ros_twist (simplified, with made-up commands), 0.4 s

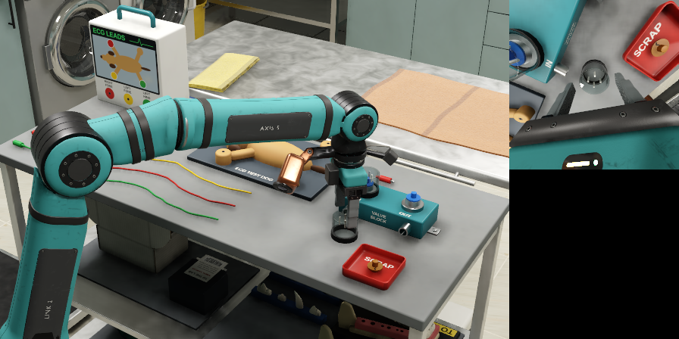R 699 -307 63, 0 0 -100, -62 -78 0, 74. Camera -486 -1064 988, 66 56 -51, 64 -77 -1

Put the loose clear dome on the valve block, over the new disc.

twist: {linear: {x: 0.000, y: 0.000, z: -0.051}, angular: {x: 0.00, y: 0.00, z: 0.00}}
gripper: {position: 0.074}
